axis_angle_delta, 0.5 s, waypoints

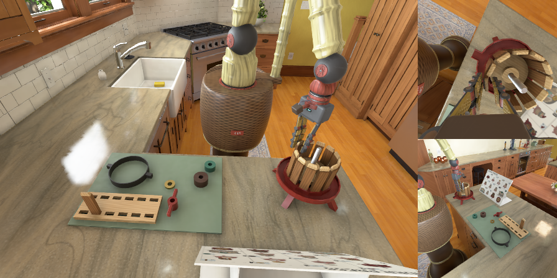R 433 198 169, 1 -2 -100, 88 48 0, 24. Base. Camera 1028 -127 653, -79 -1 -62, -2 100 1

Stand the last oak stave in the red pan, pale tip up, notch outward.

position: 0.3 -1.2 6.7; rotation: 0.25 -0.08 -0.96 0.5; gripper: 2.8
base: 0.0 0.0 0.0
